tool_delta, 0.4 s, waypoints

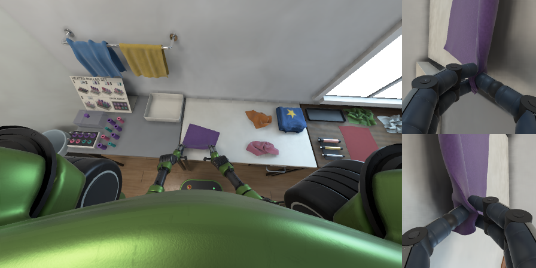R 75 984 323, -21 50 84, 2 -86 51, 0, tips 0 -9 145, 12 7 148, -12 7 147. L -140 986 334, 30 49 81, -2 86 -51, 0, tips 0 16 143, 12 1 145, -12 0 146. Base. Head 3 66. Camera 1826, 0 91 41, 100 0 0

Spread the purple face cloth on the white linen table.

R504477484496500499500t500525486i500478488m500479489 L503524484505500502500t500481491i500515492m500517490 B500500500
